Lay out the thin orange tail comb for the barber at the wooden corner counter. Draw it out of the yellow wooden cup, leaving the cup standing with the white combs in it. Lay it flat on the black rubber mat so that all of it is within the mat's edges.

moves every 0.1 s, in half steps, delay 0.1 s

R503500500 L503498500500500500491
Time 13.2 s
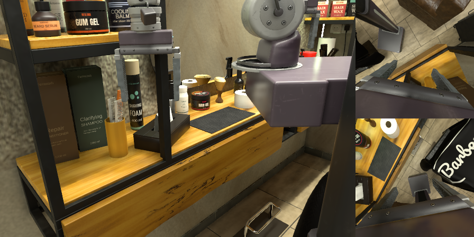C521 R596528480500600500600500496110e624439427 L484546399500600500400500504110e527431396

L513490502498502501500
L526478509494504502475
L547462518491506505500
L565450526488506505460
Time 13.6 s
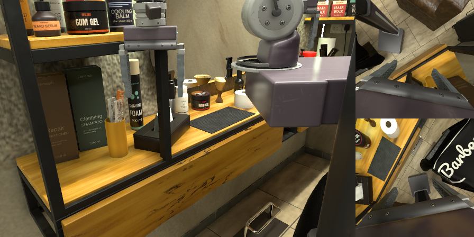C521 R596528480500600500600500496110e624440427 L489542401498600496400498507110e536429397

R504498499 L573446532487508506460
L575450538484512506460
L572460544484514506473
L564472550484516506462
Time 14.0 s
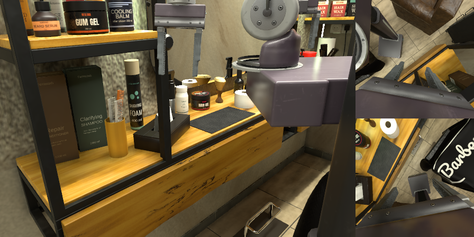C521 R596528480500600500600500496110e624440427 L504531409491598485401494515050e554428392

L555488561483518504500
L544502570480520504496
L527514580478522505500
L508526586475522505500
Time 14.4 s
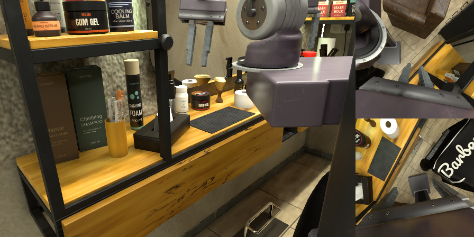C521 R596528479500600500600500496110e624439426 L512531423482594472405491530026e547428397

L485534587474520507500
L465536582474520509500
L450536574475520514500
L441538566473520515500
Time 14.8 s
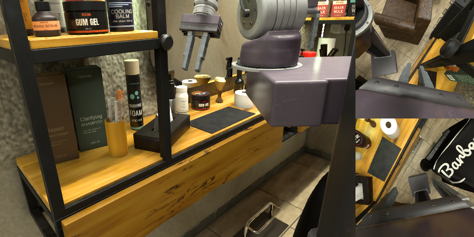C521 R596528480500600500600500496110e624439426 L506538440471585457411493545026e539435426

L433538560473520515500
L426536555473520518500
L423534545472518519500
L421532534470518518500
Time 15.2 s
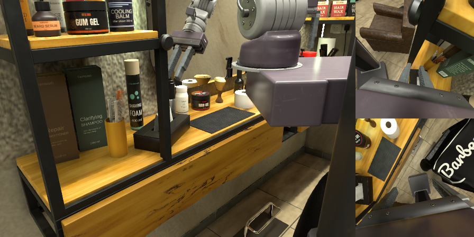C521 R596528480500600500600500496110e624439426 L491546452455570444419494558026e534452447

L417530524470516518500
L417526514469516519500
L420524505469516519500
L423524503469514516500
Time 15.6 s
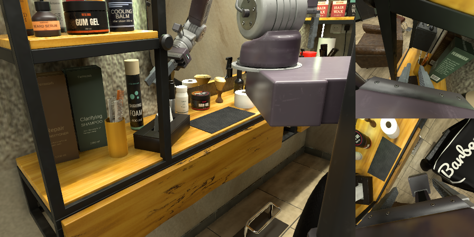C521 R596528480500600500600500496110e624439426 L474551456442550436426499567026e528471458

L435518501473512515500
L453514498481510511500
L475508498490508506500
hold
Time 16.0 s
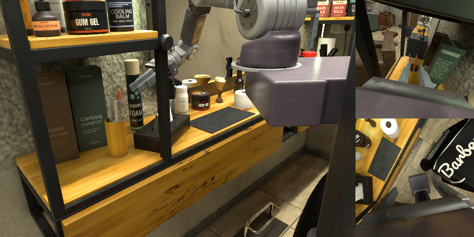C521 R596528480500600500600500496110e624439426 L463555457434536434430504571026e524484461

hold
L500498497498500501500
L500498497
hold
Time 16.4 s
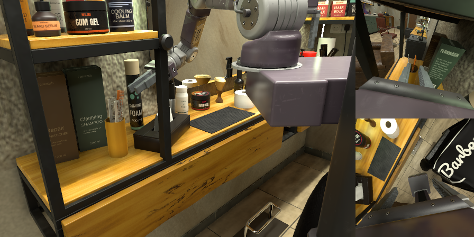C521 R596528480500600500600500496110e624439426 L463555457434535434430504572026e524485461

hold
L503498497
L505496496
hold
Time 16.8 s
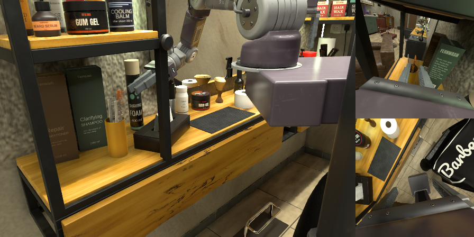C521 R596528480500600500600500496110e624439426 L463555457434535434430504572026e524484461

hold
hold
L493502485501500502500
L483504475503500503500
L480506470501500504500
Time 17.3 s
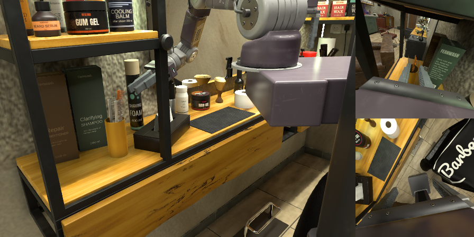C521 R596528480500600500600500496110e624439426 L462555455434535434430503572026e522484460

L479506473501500504500
L482508476
L485506479
L487506482
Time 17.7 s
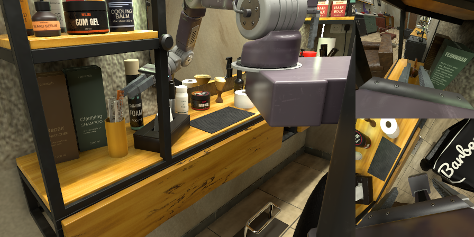C521 R596528480500600500600500496110e624439426 L457557450433534434430501572026e519484459

L491504487
L495502491
hold
L502498496
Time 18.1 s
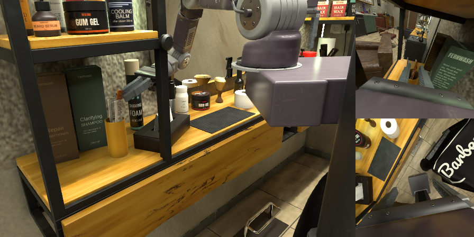C521 R596528480500600500600500496110e624439426 L455558448433534434430501572026e518484458

L502498496500500500496
hold
hold
hold
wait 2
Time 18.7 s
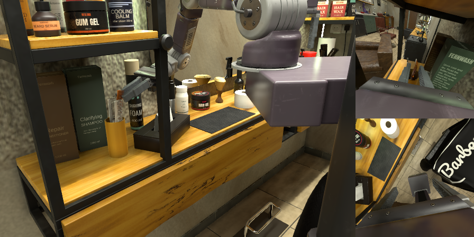C521 R596528480500600500600500496110e624439426 L455558448433534434430501572026e518484458

L502496499500500500496
hold
L503498497501500502496
hold
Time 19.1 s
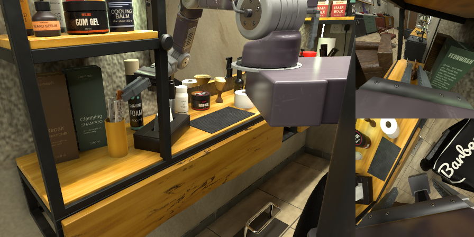C521 R596528480500600500600500496110e624439426 L455558448433534434430501572014e518484458

L502498499500500500496
hold
L503498497500500500497
hold
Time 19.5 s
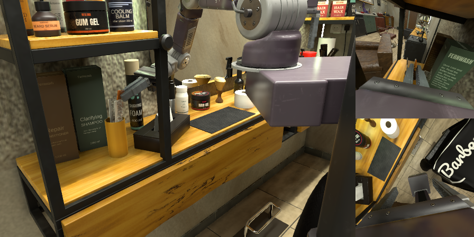C521 R596528480500600500600500496110e624439426 L455558448433534434430501572010e518484458

L503498497500500500497
hold
hold
hold
L497480497502500496500
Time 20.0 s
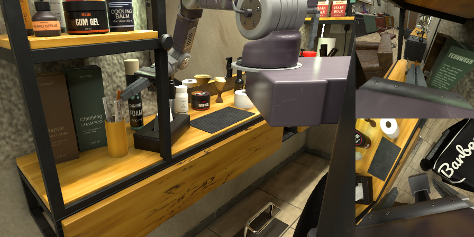C521 R596528480500600500600500496110e624439426 L455558448433533434430501572002e518484458

L495464497502500493506
L500448503497502497500
L509442513490504501500
L522444526482506507500
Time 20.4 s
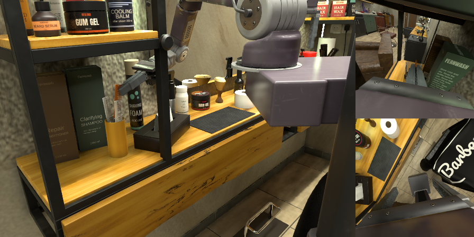C521 R596528480500600500600500496110e624439426 L454550449433535434431504572003e519477457

L534450534478508514500
L541456539474508519500
L545460540476508521500
L546462542479510518500
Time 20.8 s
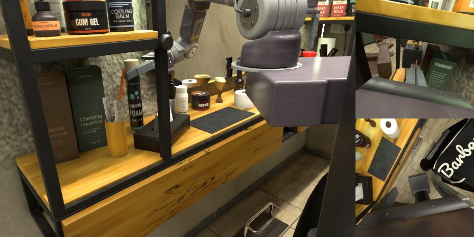C521 R596528480500600500600500496110e624439426 L461541456427517434434509575003e526482461

L548460540482510516500
L550458539486510512500
L548454540495510507500
L549452545504508499500
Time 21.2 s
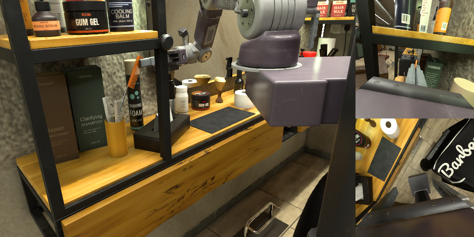C521 R596528480500600500600500496110e624439426 L471532466421503439439512579003e535484464

L552456545511508491500
L547466539515508487500
L536476530515506487500
L522486516511504491500
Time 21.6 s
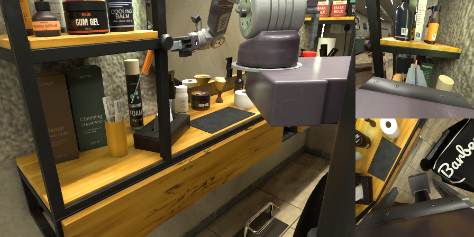C521 R596528480500600500600500496110e624439426 L481524475418513444445509583003e542475463

hold
hold
hold
hold
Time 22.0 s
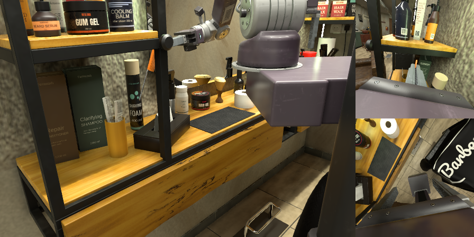C521 R596528480500600500600500496110e624439426 L483523477418517446446508584003e543474462

L508498506509502495500
L516496513519506489500
L521496519528510484500
L527498522531510481500
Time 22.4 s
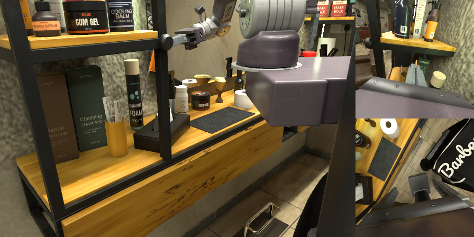C521 R596528480500600500600500496110e624439426 L484523479417526450449503586003e545468459

L529502525531510478500
L528506523530512477500
L528514523529512475500
L528524521526510472500
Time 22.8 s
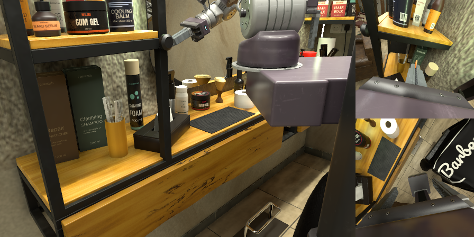C521 R596528480500600500600500496110e624439426 L490525485420549466456491589003e547457453

L530534516526508469500
L530540516525508468500
L529546515524510469500
L529550515524510469500
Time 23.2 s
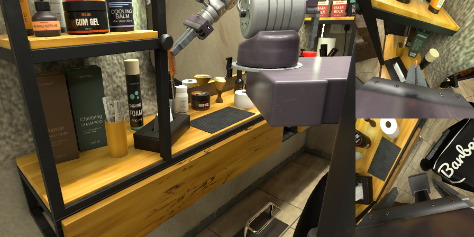C521 R596528480500600500600500496110e624439426 L496533489431570481459483590003e545450447

L529554515525508468500
L530556516525508468500
L529556515525508468500
L528556518526508469500
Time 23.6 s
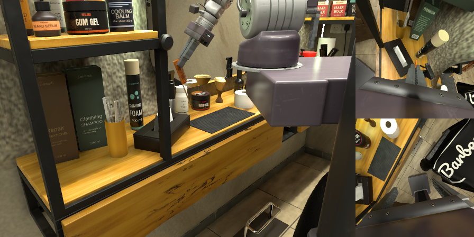C521 R596528480500600500600500496110e624439426 L502545493448585499460477589003e542446443

L530558516526508469500
L531560518525508471500
L531560518525508471500
L533560517526508469500
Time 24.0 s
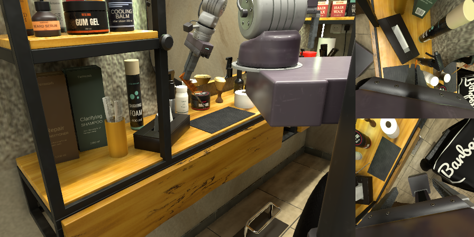C521 R596528480500600500600500496110e624439426 L507556496466593516459470586003e539446443

L534558518528508471500
L537558516528508471500
L539560514529508472500
L539562514530508474500
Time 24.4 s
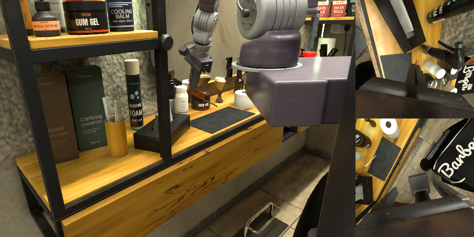C521 R596528480500600500600500496110e624439426 L514569500487593535457463582003e532451446

L537564516533508477500
L541564514533508477500
L540564513531506481500
L538562510528506484500
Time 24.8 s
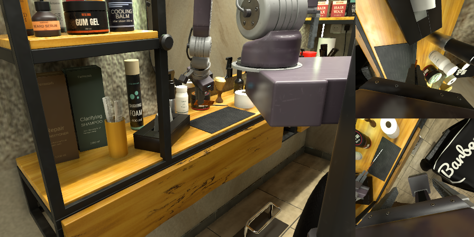C521 R596528480500600500600500496110e624439426 L522585505507582557453452574003e522469455

L532554507525504489500
L525542502519502492500
L517530498512502495500
L510522499506502498500
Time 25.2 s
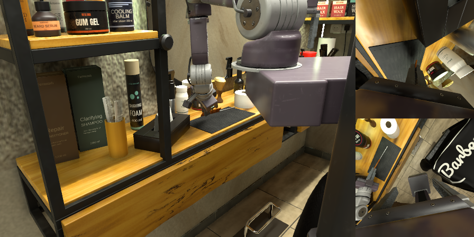C521 R596528480500600500600500496110e624439426 L528594506514572568450445567003e519482458

L504516499
L503512497
L503506497
hold
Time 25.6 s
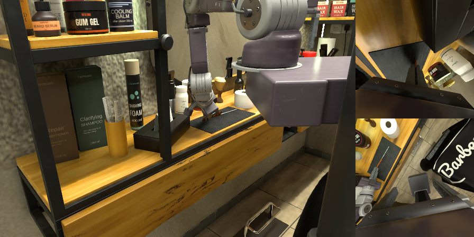C521 R596528480500600500600500496110e624439426 L529599506515570570450444566003e518488459

hold
L502498499501500502510
hold
hold
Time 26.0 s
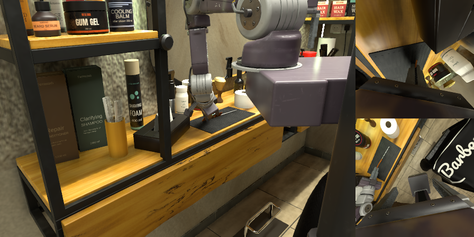C521 R596528480500600500600500496110e624439426 L529599506515569570450444566003e518488459

hold
L503496497
L506494492499500498500
L510492487497500497500
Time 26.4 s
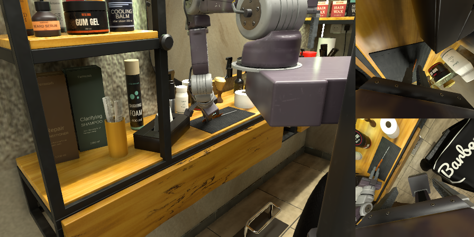C521 R596528480500600500600500496110e624439426 L529599506515570570450444566013e518487459

L514486480495500497500
L520478475493500495506
L520460475493500495500
L517444477496500495520
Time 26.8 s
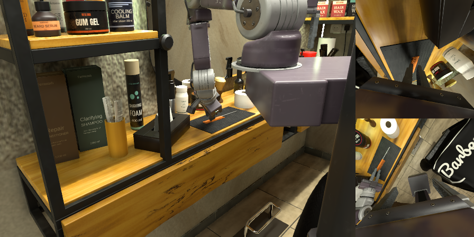C521 R596528480500600500600500496110e624439426 L532595502517572567448448568019e519484459

L514428483
L511418488499500498517
L508422493500502500500
L505436496
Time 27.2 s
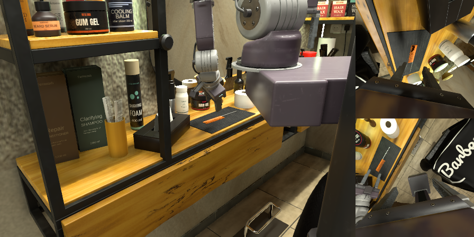C521 R596528480500600500600500496110e624439426 L534578499518573566448450569050e523465453

L503462497
hold
hold
hold
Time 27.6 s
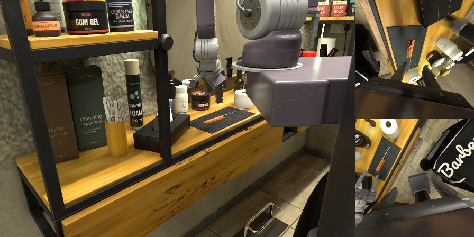C521 R596528480500600500600500496110e624440427 L535574499518573566448450569050e524461450

hold
hold
hold
hold
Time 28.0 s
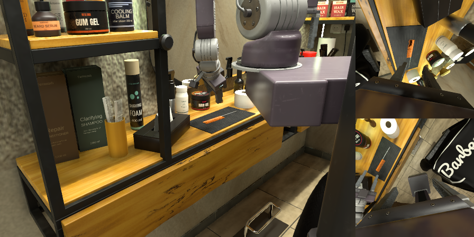C521 R596528480500600500600500496110e624439426 L535574499519572566448450569050e523461450

hold
hold
hold
hold
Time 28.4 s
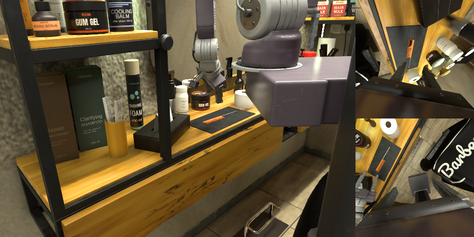C521 R596528480500600500600500496110e624440426 L535574499519572566448450569050e523461450

hold
hold
